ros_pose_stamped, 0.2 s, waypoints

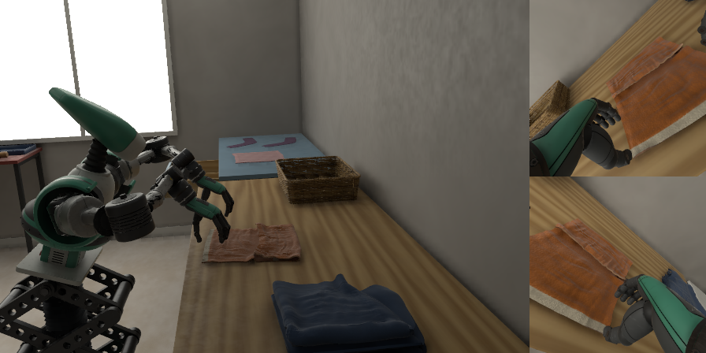R 470 -99 855, 1 -1 -100, 100 -8 1, 54, tips 15 11 125, 21 81 125, 4 81 125, -13 81 121, -27 82 110. L 482 143 855, 1 1 -100, -100 8 -1, 54, tips 15 -12 125, 21 -80 125, 4 -81 125, -13 -81 122, -27 -83 109. Base. Camera 552 -1540 1393, 6 97 -24, 100 -7 -4
right_pose: {position: {x: 0.4697, y: -0.0990, z: 0.8551}, orientation: {x: 0.734, y: 0.679, z: 0.000, w: 0.009}}
right_gripper: {position: 0.0545}
right_thumb: {thumb_x: 0.0152, thumb_y: 0.0111, thumb_z: 0.1247}
right_index: {index_x: 0.0211, index_y: 0.0806, index_z: 0.1254}
right_middle: {middle_x: 0.0037, middle_y: 0.0806, middle_z: 0.1252}
right_ring: {ring_x: -0.0129, ring_y: 0.0810, ring_z: 0.1212}
right_little: {little_x: -0.0272, little_y: 0.0818, little_z: 0.1095}
left_pose: {position: {x: 0.4822, y: 0.1434, z: 0.8546}, orientation: {x: -0.677, y: 0.736, z: 0.002, w: 0.006}}
left_gripper: {position: 0.0541}
left_thumb: {thumb_x: 0.0148, thumb_y: -0.0116, thumb_z: 0.1246}
left_index: {index_x: 0.0207, index_y: -0.0804, index_z: 0.1251}
left_middle: {middle_x: 0.0040, middle_y: -0.0809, middle_z: 0.1254}
left_ring: {ring_x: -0.0125, ring_y: -0.0812, ring_z: 0.1217}
left_little: {little_x: -0.0272, little_y: -0.0831, little_z: 0.1094}
base: {forward: 0.0000, left: 0.0000, turn_left: 0.000}

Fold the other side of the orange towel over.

right_pose: {position: {x: 0.4729, y: -0.1020, z: 0.8437}, orientation: {x: 0.728, y: 0.685, z: 0.008, w: 0.018}}
right_gripper: {position: 0.0489}
right_thumb: {thumb_x: 0.0152, thumb_y: 0.0131, thumb_z: 0.1247}
right_index: {index_x: 0.0211, index_y: 0.0780, index_z: 0.1254}
right_middle: {middle_x: 0.0037, middle_y: 0.0779, middle_z: 0.1252}
right_ring: {ring_x: -0.0130, ring_y: 0.0779, ring_z: 0.1212}
right_little: {little_x: -0.0271, little_y: 0.0803, little_z: 0.1088}
left_pose: {position: {x: 0.4854, y: 0.1404, z: 0.8432}, orientation: {x: -0.675, y: 0.738, z: 0.007, w: -0.002}}
left_gripper: {position: 0.0495}
left_thumb: {thumb_x: 0.0148, thumb_y: -0.0147, thumb_z: 0.1246}
left_index: {index_x: 0.0207, index_y: -0.0782, index_z: 0.1251}
left_middle: {middle_x: 0.0040, middle_y: -0.0783, middle_z: 0.1254}
left_ring: {ring_x: -0.0126, ring_y: -0.0786, ring_z: 0.1217}
left_little: {little_x: -0.0272, little_y: -0.0808, little_z: 0.1094}
base: {forward: 0.0001, left: 0.0000, turn_left: 0.000}
